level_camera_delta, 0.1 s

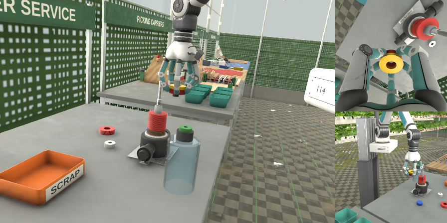R 49 160 881, 0 100 -1, -90 0 43, 49, tips 0 -32 146, 31 -10 147, 19 27 146, -19 27 147, -31 -10 146. Base. Camera 353, 2 27 96, 100 -9 0

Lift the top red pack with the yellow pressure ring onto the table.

R515540528501495500485t500512495i481507492m490485493r512483492l517506492 B500500500
